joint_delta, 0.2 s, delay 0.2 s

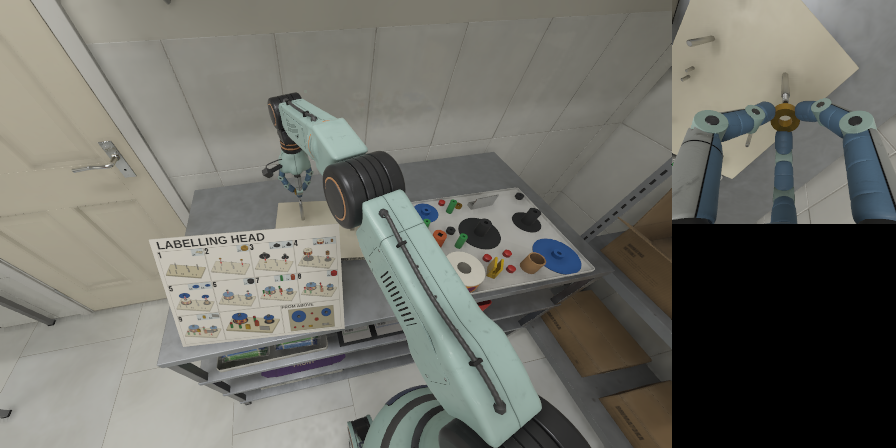R joints -15 61 36 -1 79 13, 669 180 1011, 0 0 -100, 100 4 0, 22, tips 0 -18 146, 17 11 146, -17 10 146. Torso joints 316. Base. Head -12 50. Camera 45 194 1564, 63 -14 -76, -21 -98 0

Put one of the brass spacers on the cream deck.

R506502512501486494485t500507497i490494495m511494495 B500500500
